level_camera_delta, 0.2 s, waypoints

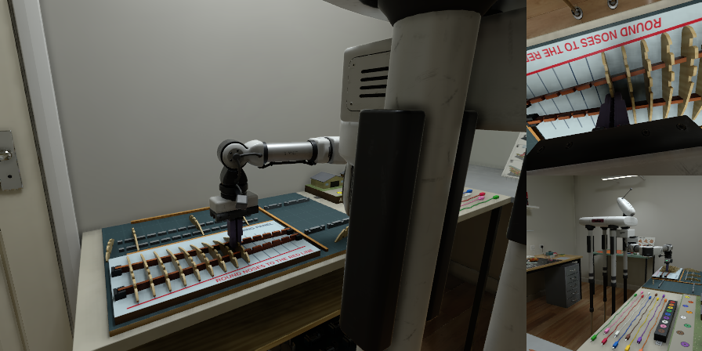R -71 331 655, 0 100 0, -86 0 -51, 4. Base. Camera 388, 0 24 97, 100 0 0

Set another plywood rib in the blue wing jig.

R500507500500500500496 B500500500
